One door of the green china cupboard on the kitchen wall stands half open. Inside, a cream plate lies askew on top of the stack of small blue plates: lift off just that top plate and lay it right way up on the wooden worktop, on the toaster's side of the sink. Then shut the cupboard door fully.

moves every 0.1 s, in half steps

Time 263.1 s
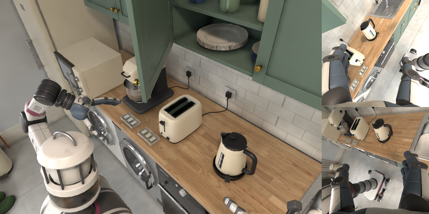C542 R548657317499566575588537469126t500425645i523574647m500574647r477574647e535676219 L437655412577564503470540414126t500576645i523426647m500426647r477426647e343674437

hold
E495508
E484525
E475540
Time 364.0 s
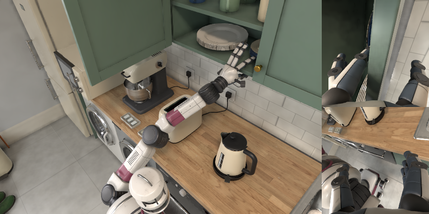C542 R548731317499566575588537469126t500425645i523574647m500574647r477574647e554761234 L584640480578463551531593520126t500594633i523493655m500421644r477421645e477709434

hold
L502500499
hold
hold
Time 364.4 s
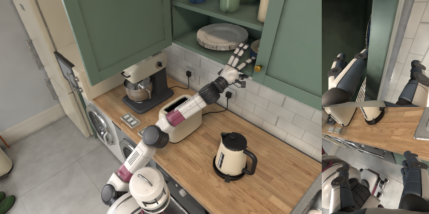C542 R548731317499566575588537469126t500425645i523574647m500574647r477574647e554761234 L585640479578464551531593520126t500594633i523491656m500421644r477421645e477709434

L475498495501500507500
L449496488500500516500
L429492486498500520500e431486554
L435494481499500521500e447496543
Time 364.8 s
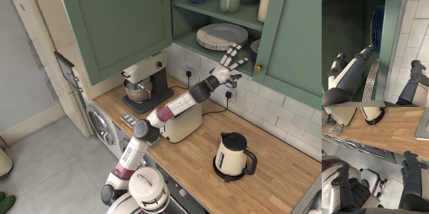C542 R548730317499566575588537469126t500425645i523574647m500574647r477574647e554761234 L576640477581471551522596520126t500594633i523491656m500421644r477421645e467706442

L461498488500500516500e471502524
Le489502506
hold
hold
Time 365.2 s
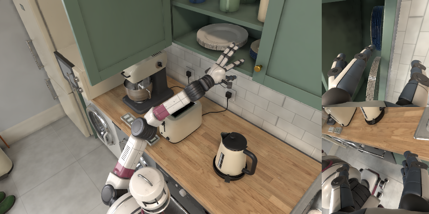C542 R548731317499566575588537469126t500425645i523574647m500574647r477574647e554761234 L571640476583476551515597520126t500594633i523491656m500421644r477421645e463706445

hold
hold
hold
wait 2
L532508495499502498500
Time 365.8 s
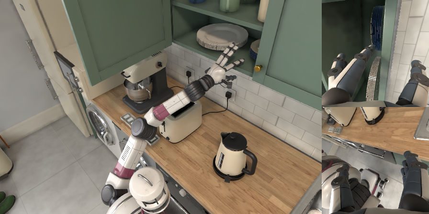C542 R548731317499566575588537469126t500425645i523574647m500574647r477574647e554761234 L571639475583476551516597520126t500594633i523491656m500421644r477421645e463706445

L564516489496506498500
L577520486496508498500
L565516491497506497500
L542508497497504500500
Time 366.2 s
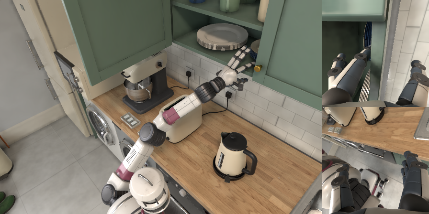C542 R548731317499566575588537469126t500425645i523574647m500574647r477574647e554761234 L585643473585476548518597516126t500594633i523491656m500421644r477421645e475708435

L527504501
L515500506
L508502506500498500500e528496446
L504502505e518498462
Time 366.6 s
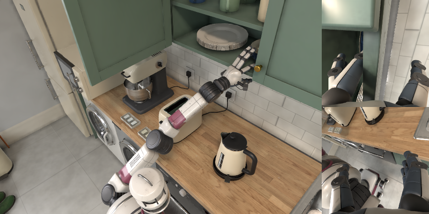C542 R548731317499566575588537469126t500425645i523574647m500574647r477574647e554761234 L589644474585478547517597515126t500594633i523491656m500421644r477421645e482708423

L498498501e509498480
Le502500496
L501502502
hold
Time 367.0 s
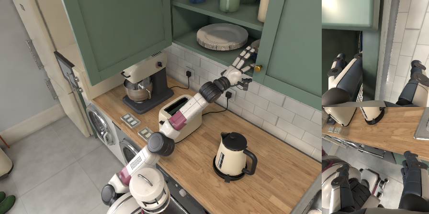C542 R548731317499566575588537469126t500425645i523574647m500574647r477574647e555761234 L589644475585477548517597516126t500594633i523491656m500421644r477421645e484708421

L501498502502500496500
L503496503503500495500e497506515
L504496502505500493500e493506526
Le495506519
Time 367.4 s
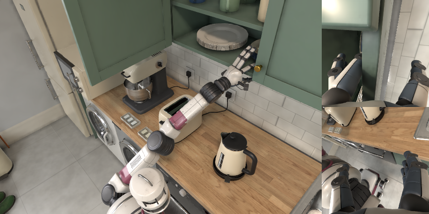C542 R548731317499566575588537469126t500425645i523574647m500574647r477574647e555761234 L589643475584474547520596517126t500594633i523493655m500421644r477421645e483708424

hold
hold
hold
L501498502500500497500
